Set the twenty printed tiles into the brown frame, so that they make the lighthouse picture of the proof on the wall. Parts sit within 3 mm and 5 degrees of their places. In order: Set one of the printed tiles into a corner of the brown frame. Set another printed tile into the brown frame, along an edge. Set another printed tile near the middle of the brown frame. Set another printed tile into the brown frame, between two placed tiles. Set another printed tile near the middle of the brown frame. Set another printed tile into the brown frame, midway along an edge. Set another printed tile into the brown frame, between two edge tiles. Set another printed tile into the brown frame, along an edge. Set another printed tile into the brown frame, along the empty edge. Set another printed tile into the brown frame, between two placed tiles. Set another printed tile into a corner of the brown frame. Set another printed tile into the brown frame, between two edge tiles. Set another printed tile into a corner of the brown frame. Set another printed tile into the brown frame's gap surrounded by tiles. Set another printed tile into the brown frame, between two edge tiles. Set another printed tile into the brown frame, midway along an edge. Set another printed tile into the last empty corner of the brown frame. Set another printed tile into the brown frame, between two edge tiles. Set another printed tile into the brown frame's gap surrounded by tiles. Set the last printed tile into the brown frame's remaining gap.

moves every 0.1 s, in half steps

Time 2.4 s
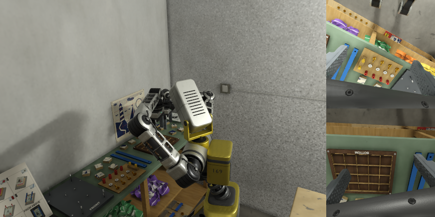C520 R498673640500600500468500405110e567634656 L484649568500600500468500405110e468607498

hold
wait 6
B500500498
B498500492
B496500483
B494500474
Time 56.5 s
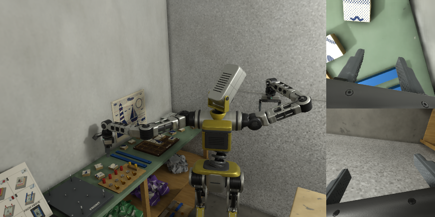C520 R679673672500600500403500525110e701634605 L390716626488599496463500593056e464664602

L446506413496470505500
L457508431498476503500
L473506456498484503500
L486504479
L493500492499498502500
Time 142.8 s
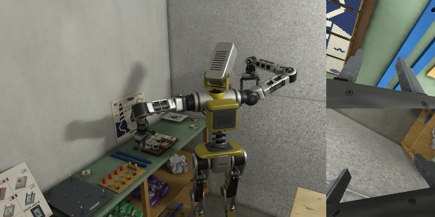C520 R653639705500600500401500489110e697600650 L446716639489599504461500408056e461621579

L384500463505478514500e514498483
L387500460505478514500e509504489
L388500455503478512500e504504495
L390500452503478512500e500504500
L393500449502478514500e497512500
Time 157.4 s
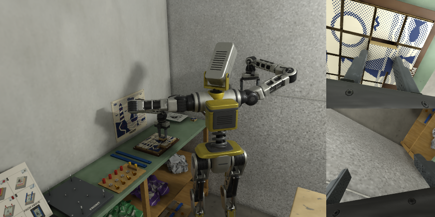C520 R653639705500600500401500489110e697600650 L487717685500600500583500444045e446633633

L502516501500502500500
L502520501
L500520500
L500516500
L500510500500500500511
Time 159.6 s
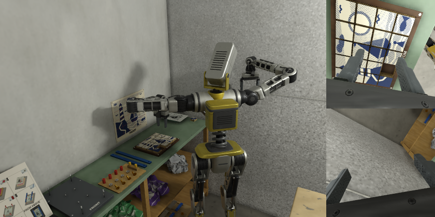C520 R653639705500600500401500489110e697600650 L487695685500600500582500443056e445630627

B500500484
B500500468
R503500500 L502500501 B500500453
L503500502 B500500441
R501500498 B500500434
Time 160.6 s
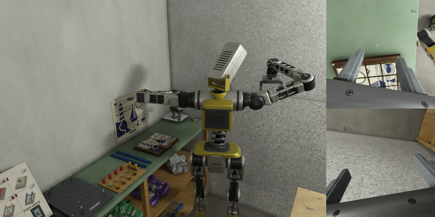C520 R679639673500600500403500524110e701601604 L516695712500600500558500418056e458630674

L498500499 B500500484
R498500503 L497500498
hold
hold
hold
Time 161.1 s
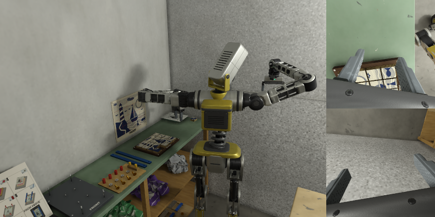C520 R681639669500600500404500528110e701600601 L520695714500600500554500416056e459630676

L502500504500496500500
L505500509500486500500
L513500523499468502500
L522500537498448503500
L529500553498426503500
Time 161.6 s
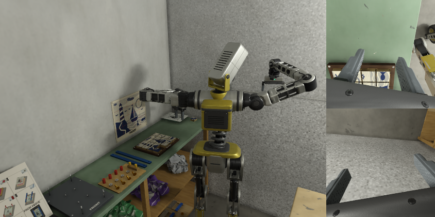C520 R681639668500600500404500528110e700600601 L523695719499600499572500431056e462630682

L535500563496412502500
L537500567497408500500
L538500568497406500500e545496556
L538500568497404500500e548494553
L537500570497404500500
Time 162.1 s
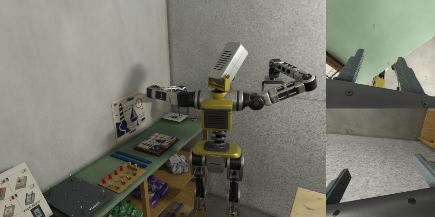C520 R681639668500600500404500528110e701600601 L532695737500600495600500510056e474630698

L538500568496406499500
L538500568497406498500
L537500567498406496500
L537500567498404496500
L537500567498404496500e546498528
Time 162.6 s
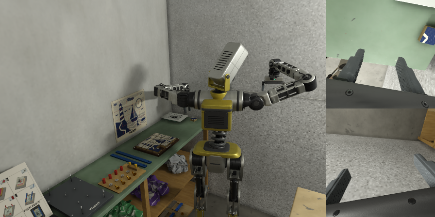C520 R681639668500600500404500528110e701600601 L543695755508600494554500584056e487632708

L537500570500406497500
L537502570500406497500
L538510568501406496500
L537532567502406497500
L535556565502408497500
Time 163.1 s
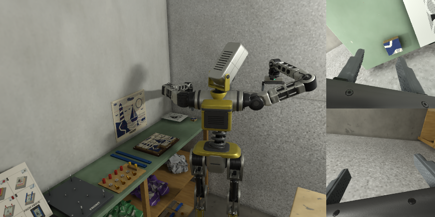C520 R681639668500600500404500528110e701600601 L552697772512599502478501597056e503633716

L531576557504420495500
L526580545504436498500
L515560527503458500500
L507534513503480500500
L501514506501492498500
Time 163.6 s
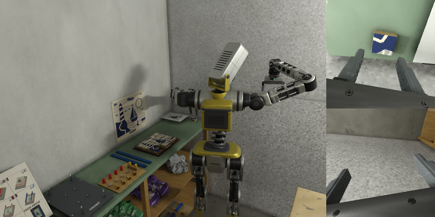C520 R681639669500600500404500528110e701600601 L559714784510599511426500568056e517642718

hold
hold
hold
hold
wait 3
L496518499502498501500
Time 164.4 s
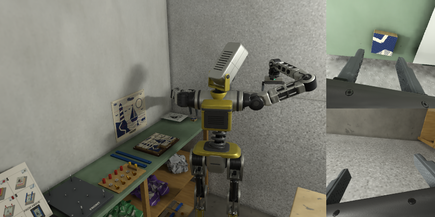C520 R681639668500600500404500528110e701600601 L559715785511599512426500567056e518642718

L492538497500494500500e510492503
L490542497500492500500e515480504
L493528502
L500522500
L500516500
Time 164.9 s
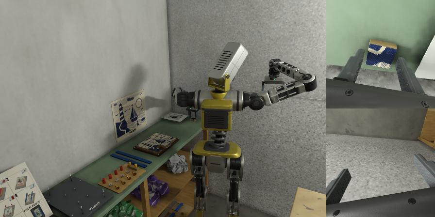C520 R681639668500600500404500528110e701600601 L557723784510599512423500564056e521642718

L500510500
hold
hold
L500500500500500500479
hold
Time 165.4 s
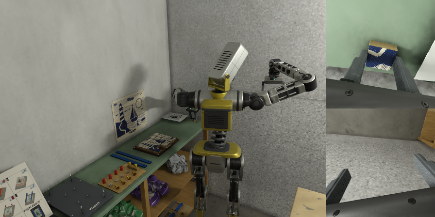C520 R681639668500600500404500528110e701600601 L557725784510599512423500564045e521643718

hold
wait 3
L500490500500502500500
L500478500500506500500
L497462495500512500500
L493452487500520500500
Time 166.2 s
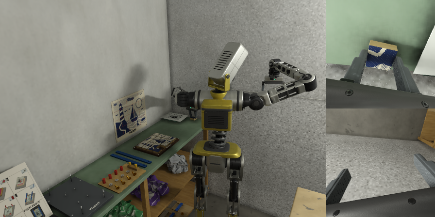C520 R681639668500600500404500528110e701600601 L557721784510599512425500566045e518640718

L481462470500526500500
L468480450499528502500
L453494433497530500500
L445498421498532499500
L438500416500530500500
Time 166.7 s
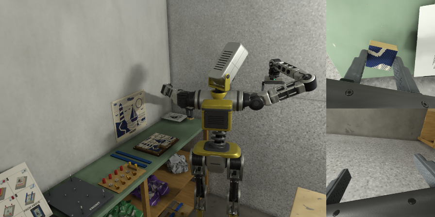C520 R681639669500600500404500528110e701600601 L547715770513599509447500585045e497632714

L437500415500526500500
L436500417498522499500
L434500416497518500500
L433500417499512502500
L433502417499508502500
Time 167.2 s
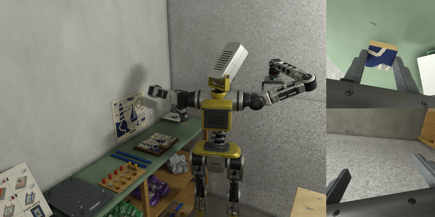C520 R681639668500600500404500528110e701600601 L529714747514599506464499593045e474630698

L433500420
L433500420498498499500
L434500418498492499500
L434502416500488500500
L437500415499484502500
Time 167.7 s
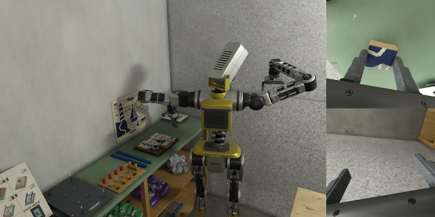C520 R681639668500600500404500528110e701600601 L511715724514599507461499592045e457631673

L440500415499478502500e468516381
L442500414500474500500e477520373
L446500413498472499500e487512368
L446500410497470500500e501506369
L450502408500468500500
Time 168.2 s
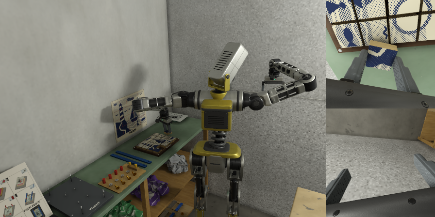C520 R681639668500600500404500528110e701600601 L496714700512599509440500580045e453635638

L455502404500466500500
L457500403500466500500
L463500400500472500500
L469500397499478502500e553438407
L475502402499486502500e545410439
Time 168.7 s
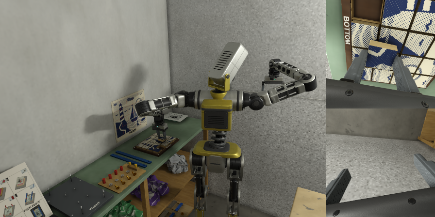C520 R681639668500600500404500528110e701600601 L485715673509599513420499560045e464626605

L480504411500492500500e533392480
L487506432498496499500e518412506
L493508457e506450515
L498508480e497476513
L501506493e495490513
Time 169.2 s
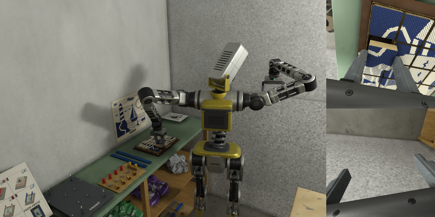C520 R681639668500600500404500528110e700600601 L482716658509599513418500557045e468607604

Le495496509
hold
hold
hold
L501508498502498501500e497504500
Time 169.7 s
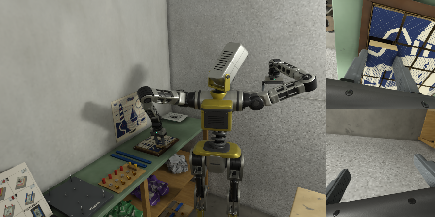C520 R681639668500600500404500528110e700600601 L482717657509599513418500557045e468607606

L504516498e492510507
L504520498e489514507
L503520500e489516507
L501516498e492514507
L500510500501500498511
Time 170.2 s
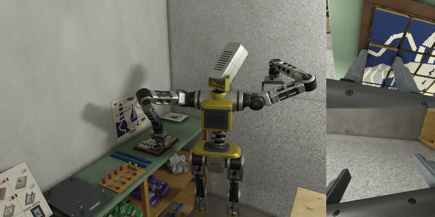C520 R681639668500600500404500528110e700600601 L483721657508599513417499556045e465610607

L500504500
L500502500500500500500
hold
hold
L500496500
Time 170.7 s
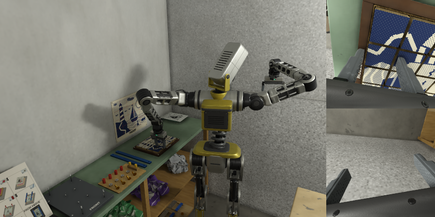C520 R681639668500600500404500528110e700600601 L483722657508599514417499556056e465610607

L500490500
L500480500
L498470499500502500500
L488458493500506500500
L479452488500512500500e516410551
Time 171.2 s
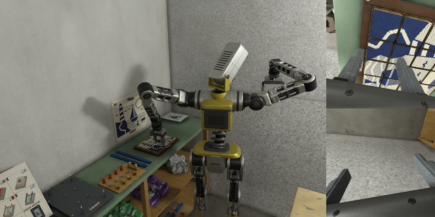C520 R681639668500600500404500528110e700600601 L481714656509599513419499559056e468601609

L473460486500516500500e515408572
L469470488500516500500e513428571
L466472489500516500500e518450545
L465472486500518500500e522464514
L468474485500518500500e520472513
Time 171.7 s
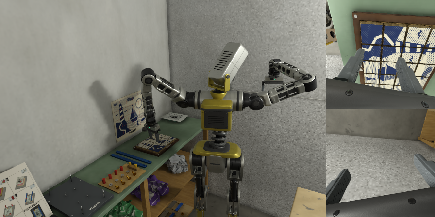C520 R681639668500600500404500528110e701600601 L472705652511599511429499571056e473584622

L470476487500518500500e515470529
L470478487500518500500e514470541
L470478487500516500500e512474543
L467474484501518498500e513476545
L455466480501526498500e515476552
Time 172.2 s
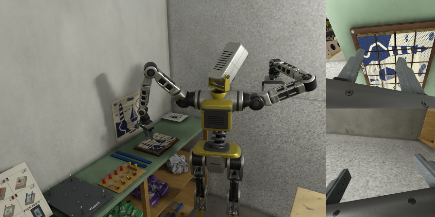C520 R681639668500600500404500528110e701600601 L464698648513599509442500582056e476576633

L443460479502530501500e513478551
L443458479502530501500e512484540
L450462479500528500500e508492526
L465474486500520500500e503496512
L482488491500510500500e502498504
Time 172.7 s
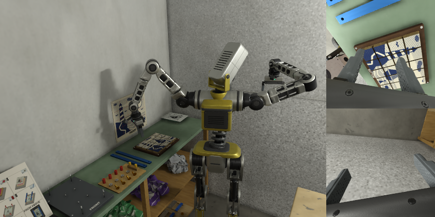C520 R681639668500600500404500528110e701600601 L451689643514599506463499593056e479572642

L495496496e500502500
hold
L499500502
hold
L500500500
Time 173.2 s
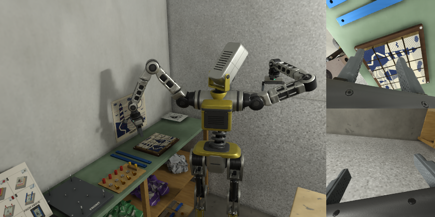C520 R681639668500600500404500528110e700600601 L451689643514599506463499593056e479572642

hold
hold
hold
hold
hold
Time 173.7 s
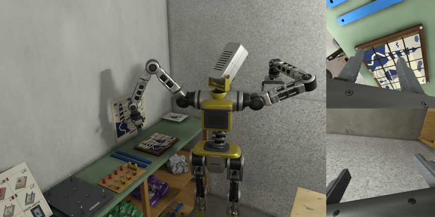C520 R681639668500600500404500528110e700600601 L451689643514599506463499593056e479572642

hold
hold
hold
hold
hold
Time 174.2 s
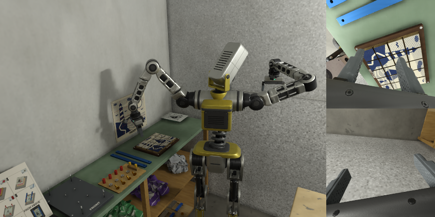C520 R681639668500600500404500528110e700600601 L451689643514599506463499593056e479572642

done
